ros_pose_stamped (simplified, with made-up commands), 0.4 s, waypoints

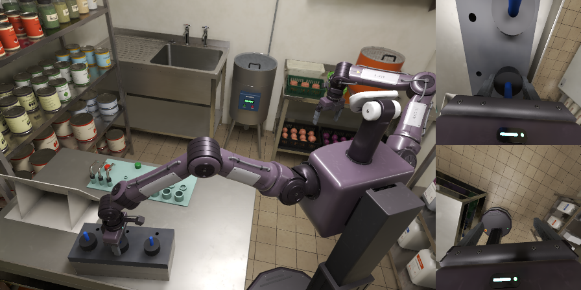R 483 -241 354, 0 0 -100, 0 -100 0, 110. L 200 768 163, 0 0 -100, -92 39 0, 55. Base. Camera -438 667 1109, 72 -28 -63, -32 -95 6
right_pose: {position: {x: 0.4832, y: -0.2412, z: 0.3541}, orientation: {x: 1.000, y: 0.000, z: -0.001, w: 0.000}}
right_gripper: {position: 0.1100}
left_pose: {position: {x: 0.2002, y: 0.7681, z: 0.1630}, orientation: {x: -0.553, y: 0.833, z: 0.000, w: 0.001}}
left_gripper: {position: 0.0553}
base: {forward: 0.0000, left: 0.0000, turn_left: 0.000}

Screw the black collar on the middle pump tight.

right_pose: {position: {x: 0.4839, y: -0.2409, z: 0.3539}, orientation: {x: 1.000, y: 0.000, z: -0.001, w: 0.000}}
left_pose: {position: {x: 0.2009, y: 0.7695, z: 0.1615}, orientation: {x: -0.163, y: 0.987, z: -0.001, w: 0.000}}
left_gripper: {position: 0.0495}
base: {forward: 0.0002, left: -0.0001, turn_left: 0.000}
